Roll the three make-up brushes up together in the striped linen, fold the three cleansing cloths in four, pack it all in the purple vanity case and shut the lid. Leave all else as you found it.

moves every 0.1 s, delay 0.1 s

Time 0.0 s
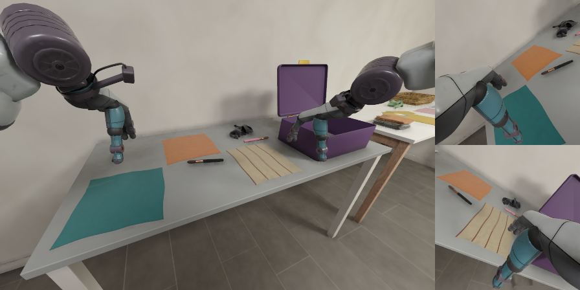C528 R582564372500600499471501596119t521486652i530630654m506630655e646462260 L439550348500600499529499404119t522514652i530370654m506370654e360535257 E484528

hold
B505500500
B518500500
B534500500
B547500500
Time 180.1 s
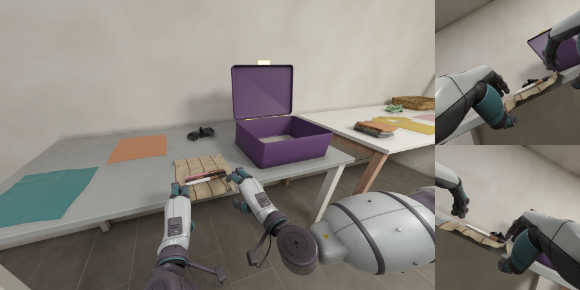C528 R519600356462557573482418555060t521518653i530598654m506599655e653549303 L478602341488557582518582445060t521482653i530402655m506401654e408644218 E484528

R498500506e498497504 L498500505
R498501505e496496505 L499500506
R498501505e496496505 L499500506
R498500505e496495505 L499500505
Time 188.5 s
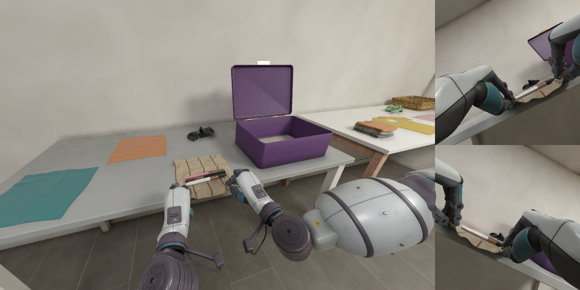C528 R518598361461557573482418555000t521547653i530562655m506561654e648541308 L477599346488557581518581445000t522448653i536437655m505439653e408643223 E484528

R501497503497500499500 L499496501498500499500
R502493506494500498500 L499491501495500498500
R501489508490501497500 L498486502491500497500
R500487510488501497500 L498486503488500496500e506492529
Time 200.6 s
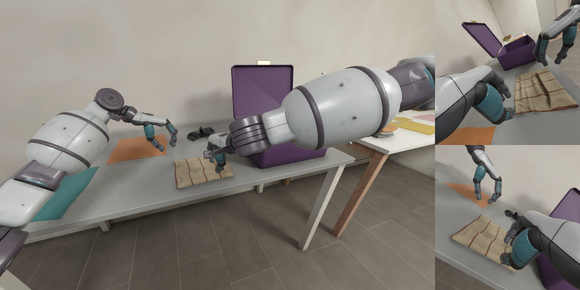C528 R504582370490596527467471590028t522534653i529582654m506583654e625496316 L450578399526596501419522445028t521466653i529418654m506417655e395575286 E484528

R497508481508499502500 L495502509507514498500
R497507481508500503500 L495503509508514498500
R497507482507500503500 L495502509507513498500
R497506484506500502500 L496503507506511498500
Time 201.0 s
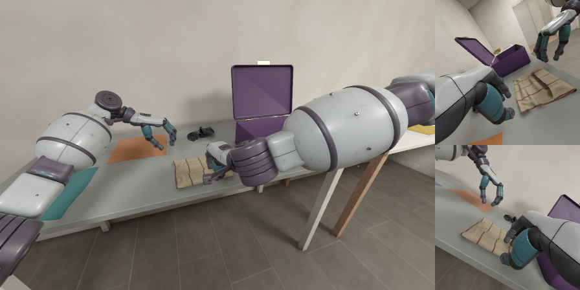C528 R502585362486591538468459586028t522534653i529582654m506583654e626501318 L447579403531595506411531466028t521466653i529418654m506417655e400573290 E484528

R498505488505500502500 L498502506504508499500
R498504491503500501500 L498502504503506499500
hold
R500501498501500500500 L499501501501501500500
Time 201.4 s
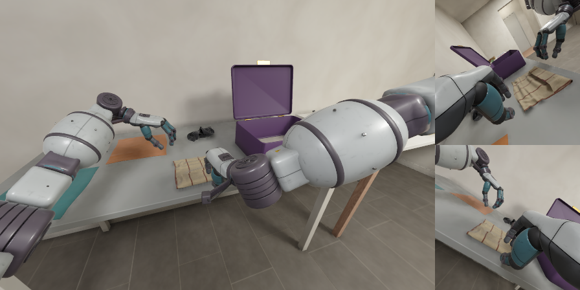C528 R501586358484588544469453583028t522534653i529582654m506583654e625505320 L446580405534594507409535478028t521466653i529418654m506417655e404570294 E484528

L500500500
R500500500
hold
hold
Rt505502501i501506501m500501501
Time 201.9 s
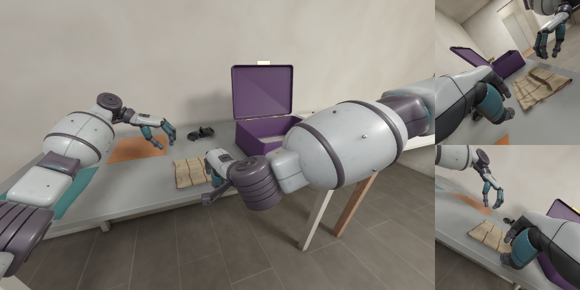C528 R501586358484588544469453583028t522534653i529582654m506583654e624505320 L446580405534594508409535479028t521466653i529418654m506417655e404570294 E484528

Rt534518497i502529501m499516505
Rt558541482i504563490m499546505
Rt557561461i506574475m500581488
Rt525570448i505558471m501580473
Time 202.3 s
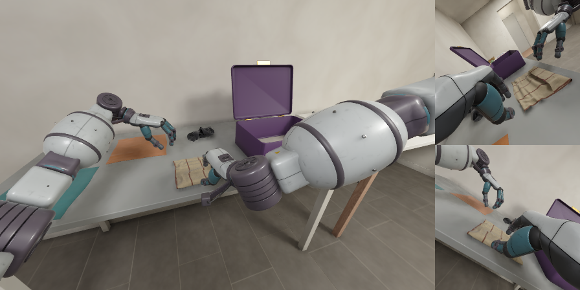C528 R501586358484588544469453583042t569559645i532629652m505615661e624505320 L446580405534594508409535479028t521466653i529418654m506417655e404570294 E484528

Rt495557454i504532476m501552474
Rt484533473i502515486m501520485
Rt486512492i501507492m500512488
Rt492503500
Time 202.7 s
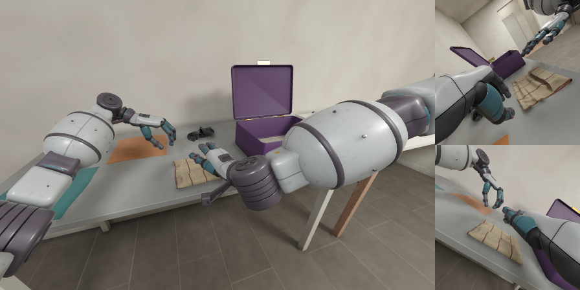C528 R501586358484588544469453583033t578626592i537675622m506682634e624505320 L446580405534594508409535479028t521466653i529418654m506417655e404570294 E484528

Rt496501501m500506494
hold
Rt500501499
hold
hold
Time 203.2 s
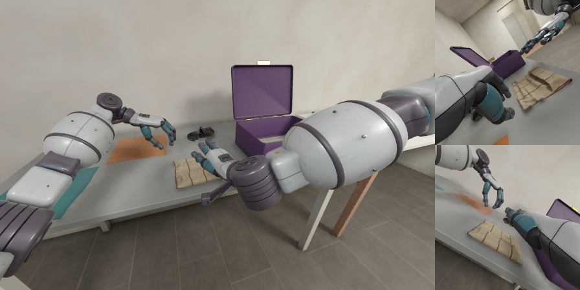C528 R501586358484588544469453583035t573628592i537677619m506690626e624505320 L446580405534594508409535479028t521466653i529418654m506417655e404570294 E484528

R500508500
R501518500500499501500
R501527500501499502500
R501533499
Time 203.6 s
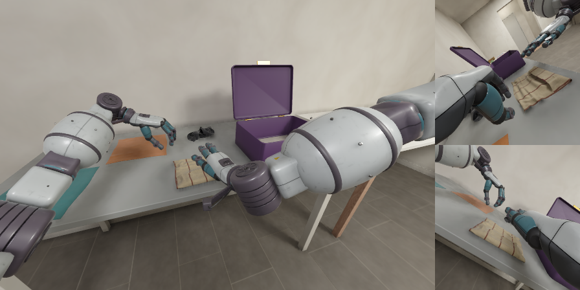C528 R502591358483588544469452582035t573628592i537677619m506690626e624507321 L446580405534594508409535479028t521466653i529418654m506417655e404570294 E484528

R501535499501499502500
R501535499501499502500
R501532499501499502500
R501528499
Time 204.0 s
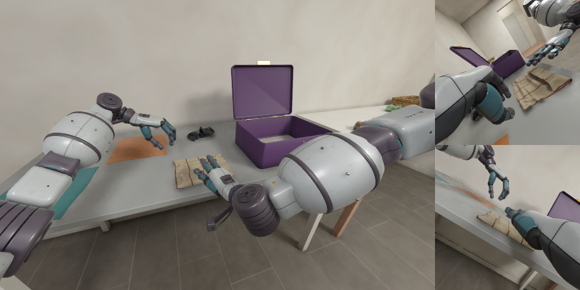C528 R502606357480587546469450581035t573628592i537677619m506690626e623517325 L446580405534594508409535479028t521466653i529418654m506417655e404570294 E484528

R501522499501500501500
R501516499
R500508500
R500502500
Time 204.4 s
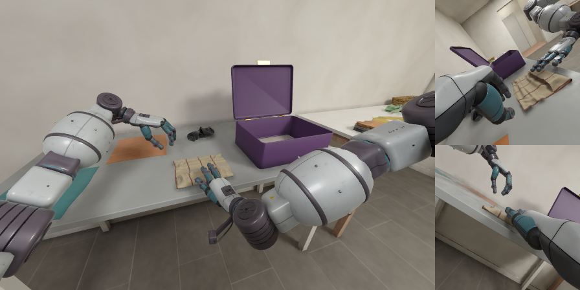C528 R502614357479586547470449580035t573628592i537677619m506690626e621525327 L446580405534594508409535479028t521466653i529418654m506417655e404570294 E484528

hold
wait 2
R500501500
R500503500
R500503501
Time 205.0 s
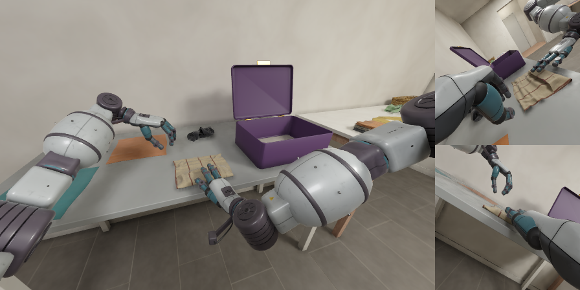C528 R502614357479586547470449580035t573628592i537677619m506690626e621525327 L446580405534594508409535479028t521466653i529418654m506417655e404570294 E484528

R500503501
R500503500
R500503500
R500503500
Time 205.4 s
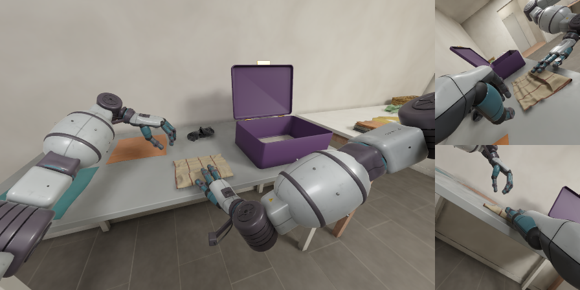C528 R502616357479586547470449580035t573628592i537677619m506690626e621526327 L446580405534594508409535479028t521466653i529418654m506417655e404570294 E484528

R500503500
R500503500
R500502500
R500502500
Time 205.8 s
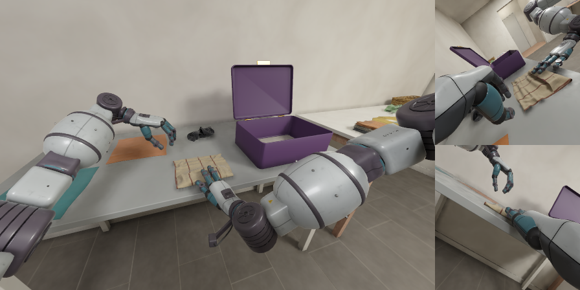C528 R502617357479586547470449580035t573628592i537677619m506690626e620527328 L446580405534594508409535479028t521466653i529418654m506417655e404570294 E484528

R500502500
hold
hold
R500500500
Rm500499501
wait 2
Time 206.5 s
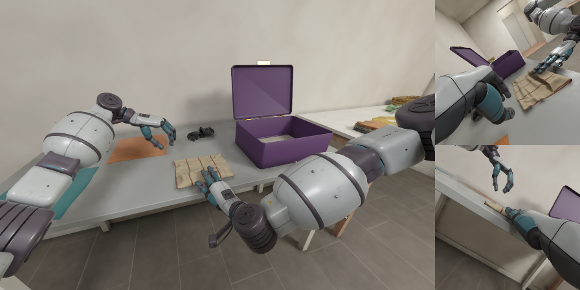C528 R502617357479586547470449580035t573628592i538677619m506690625e620527328 L446580405534594508409535479028t521466653i529418654m506417655e404570294 E484528

Rm501499501
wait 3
R500501500
Rm500499501
R500502500
R499501502
R498501504m500498501
R498501505
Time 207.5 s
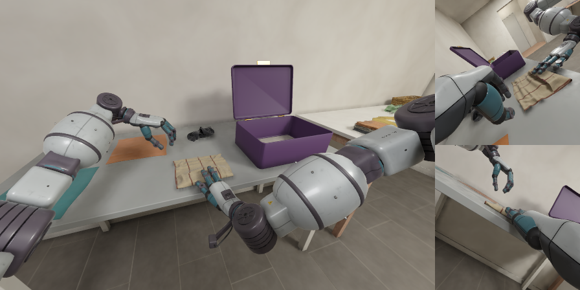C528 R502618358479586547470449580035t573628592i538678619m507690625e620527328 L446580405534594508409535479028t521466653i529418654m506417655e404570294 E484528

R498501506
R498501506m500499502
R498501506
R498501506i500499502
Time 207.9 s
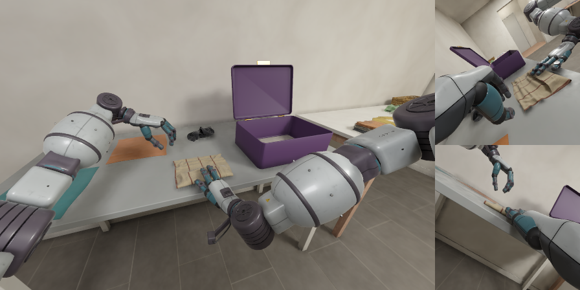C528 R501618360479586547470448580035t573628592i537678618m507689625e619527328 L446580405534594508409535479028t521466653i529418654m506417655e404570294 E484528

R498501506
R498500505i500498502m499499501
R498500505
R498501506i500498502m500501500
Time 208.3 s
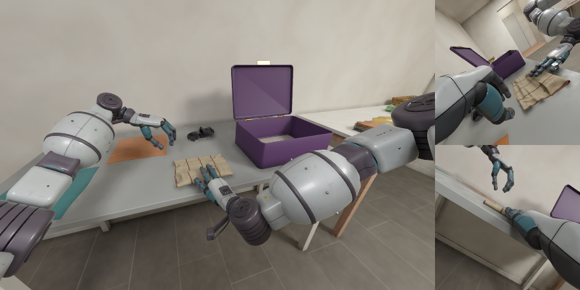C528 R500618362479586547470449580035t573628592i538678618m506689627e619527329 L446580405534594508409535479028t521466653i529418654m506417655e404570294 E484528

R498501506m500501499
R498501506i500498503
R498501506
R498502505
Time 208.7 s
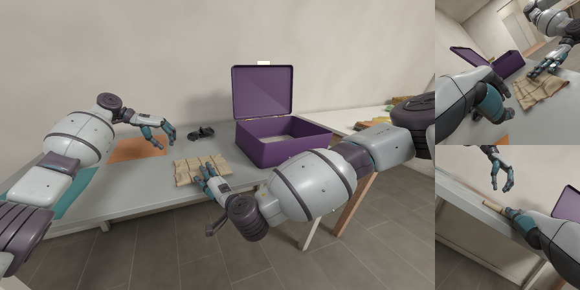C528 R499617365479585547470448580035t573628592i537677620m506690625e618527329 L446580405534594508409535479028t521466653i529418654m506417655e404570294 E484528

R498502505m501495505
R498502504i501500500m501500498
Ri500501499m501501497
Ri500501498m501502496
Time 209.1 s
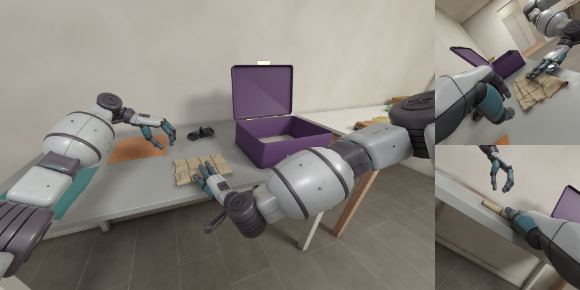C528 R498617367479585548470448580034t573628592i538676621m506688628e617527330 L446580405534594508409535479028t521466653i529418654m506417655e404570294 E484528

Rm501501496
Rm501501496
Rm500501496
Rm499501499
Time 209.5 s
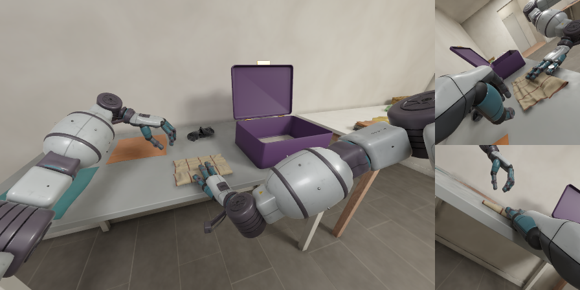C528 R498618367479586547470448580034t573628592i538677620m507689626e617527330 L446580405534594508409535479028t521466653i529418654m506417655e404570294 E484528

Rm499500502
hold
R500501500t499500500
R500501501
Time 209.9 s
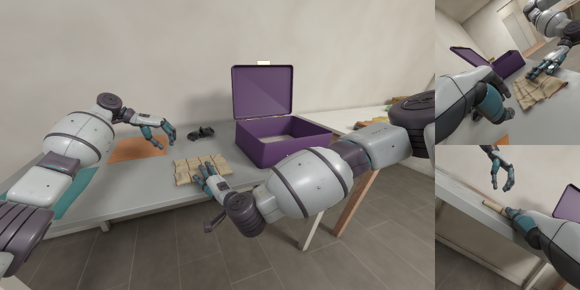C528 R498618367479586547470449580035t573628592i538677619m506690625e617526329 L446580405534594508409535479028t521466653i529418654m506417655e404570294 E484528

R499502503
R498502505
R498502505
R498502505t500500501
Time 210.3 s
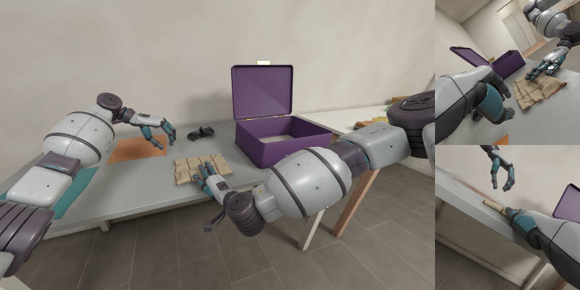C528 R498618368479586547470449580035t572628591i538677619m506690626e617527330 L446580405534594508409535479028t521466653i529418654m506417655e404570294 E484528

R498501505
R498501505i500500501
R498501505
R498501505t500499501
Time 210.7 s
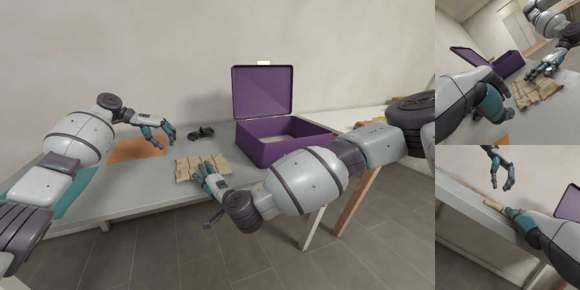C528 R497618370478586547470448580035t573628592i538678619m506690626e616527330 L446580405534594508409535479028t521466653i529418654m506417655e404570294 E484528

R498502505i500498502
R498502505t499500500
R498502505i500497503
R499501504
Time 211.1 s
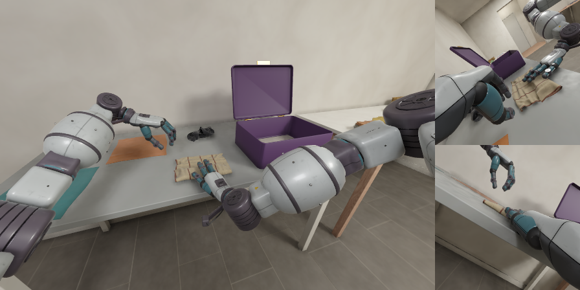C528 R496618372478585547470448580036t573627592i537678619m506690626e615527331 L446580405534594508409535479028t521466653i529418654m506417655e404570294 E484528

hold
R500502501t499501500
hold
hold
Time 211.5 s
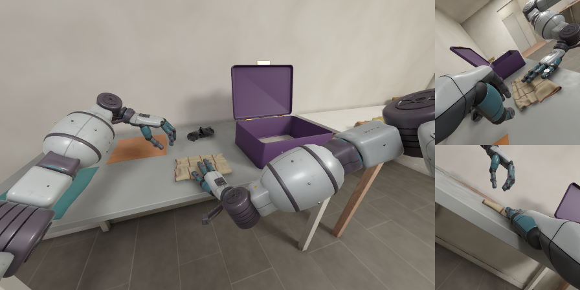C528 R496618373478586547470448580035t573628592i537677619m506690626e615527331 L446580405534594508409535479028t521466653i529418654m506417655e404570294 E484528

hold
R500501500t500500501
hold
Rt501499501
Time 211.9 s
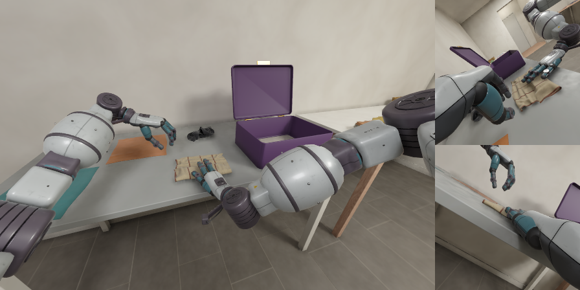C528 R496618373478586547470448580035t573628592i537677619m506690626e615527331 L446580405534594508409535479028t521466653i529418654m506417655e404570294 E484528

hold
R500499500500500500500
R500495500t499500500
R500490499
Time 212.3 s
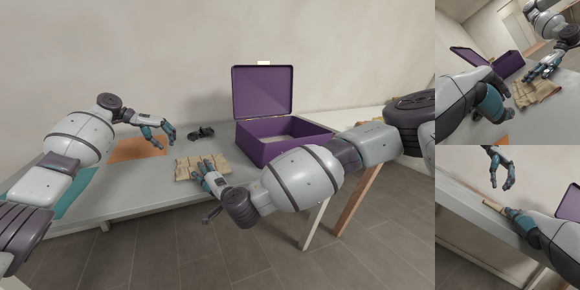C528 R496618373478585547470448580036t574627592i537677620m506690626e615527331 L446580405534594508409535479028t521466653i529418654m506417655e404570294 E484528

R500487496499500500500t498501499i500501499
R501486492498501500500
R503489486497502501500
R504492482498503501500
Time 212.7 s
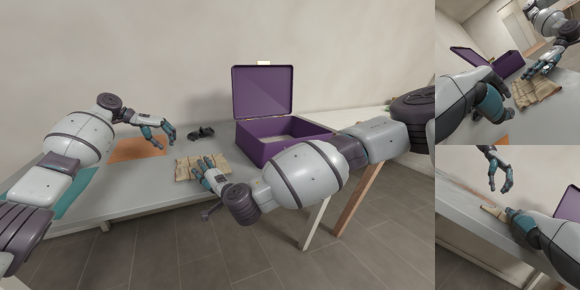C528 R496613371478586546470449581035t572628592i537677620m506690626e617524329 L446580405534594508409535479028t521466653i529418654m506417655e404570294 E484528

R504494479498503501500
R504496479498502501500
R503498481498502501500
R503499484
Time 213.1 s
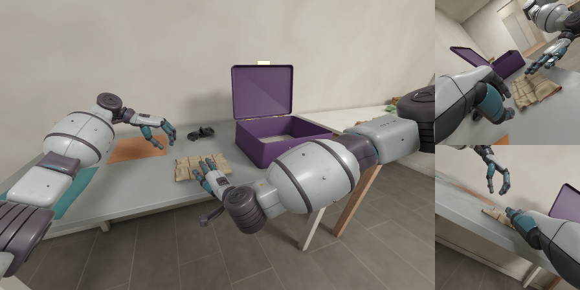C528 R498611363478587544475451584035t572628591i537677620m506690626e618523328 L446580405534594508409535479028t521466653i529418654m506417655e404570294 E484528

R501500491
hold
hold
hold
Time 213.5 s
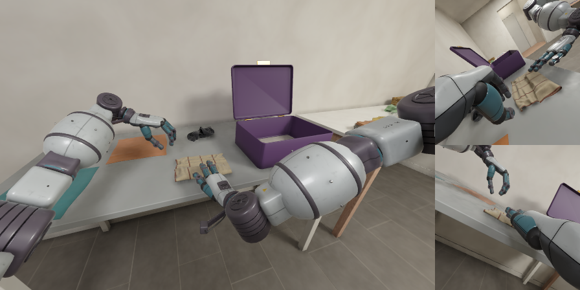C528 R499610358478587544476452584035t572628591i537677620m506690626e619523328 L446580405534594508409535479028t521466653i529418654m506417655e404570294 E484528

R500503500
R500506500
R500508500
R499508500500501500500
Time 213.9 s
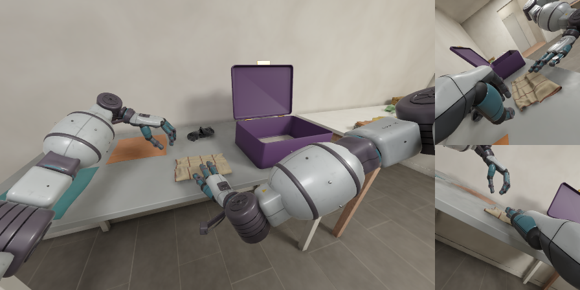C528 R499612358479587544476452584035t572628591i537677620m506690626e618524329 L446580405534594508409535479028t521466653i529418654m506417655e404570294 E484528

R499508500
R499507500
R500504500
hold
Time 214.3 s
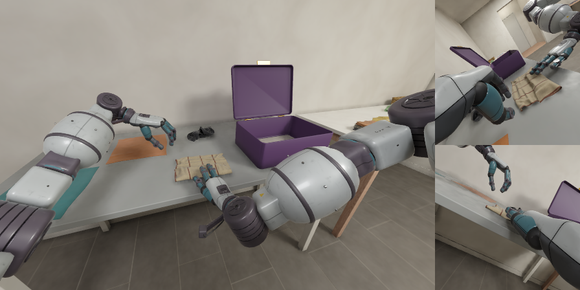C528 R499615358479587544476452585035t572628591i537677620m506690626e617526330 L446580405534594508409535479028t521466653i529418654m506417655e404570294 E484528

hold
R500501500
R500502500
R500503500
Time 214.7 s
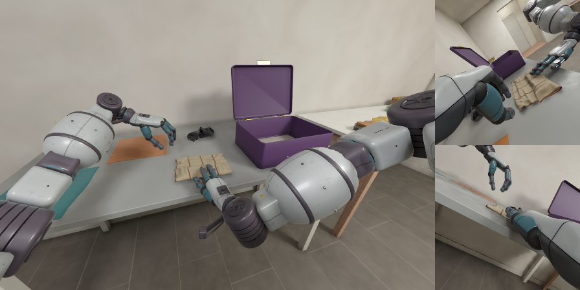C528 R499615358479587544476452585035t572628591i537677620m506690626e617527330 L446580405534594508409535479028t521466653i529418654m506417655e404570294 E484528

hold
R500502500
R500503500
R500504500
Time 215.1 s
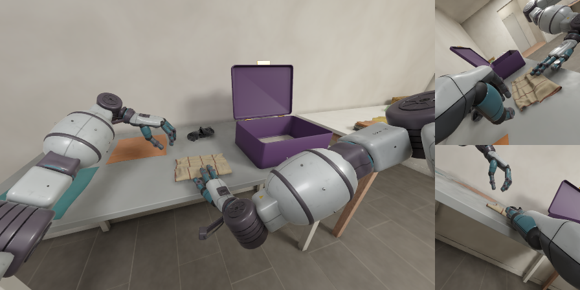C528 R499616358479587544476452584035t572628591i537677620m506690625e616527330 L446580405534594508409535479028t521466653i529418654m506417655e404570294 E484528

R500504500
R500499500500500500500
Rm501497503
hold
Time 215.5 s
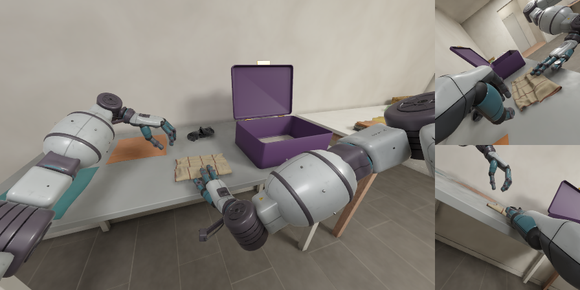C528 R499616358479587545476451584036t572628591i538677619m506690625e616528330 L446580405534594508409535479028t521466653i529418654m506417655e404570294 E484528

Rm500499501
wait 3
R500501500
Rm500499502
R500501501
R499501503m500498502
